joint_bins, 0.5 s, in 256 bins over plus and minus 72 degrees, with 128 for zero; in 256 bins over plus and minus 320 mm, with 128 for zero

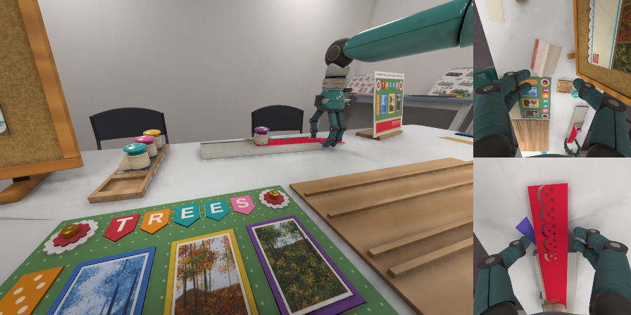R joints 88 71 -61 67 88 -85 -159, 600 -418 781, -1 0 -100, -100 8 1, 66, tips 0 -42 145, 12 41 147, -12 40 146. L joints 153 97 -99 118 -61 99 52, 399 294 1045, 1 0 -100, 100 0 1, 67, tips 0 43 146, 12 -41 146, -12 -41 146. Torso joints 377. Base. Head -14 24. Camera 184 -23 934, 89 -23 -41, -25 -97 0

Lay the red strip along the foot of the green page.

128 128 128 128 128 128 128 95 128 131 128 128 125 128 128 125 128 128 128 128 128 128 128 128 137 128 128 128 128 128 128 128 128 128 128 128 128 128 128 128
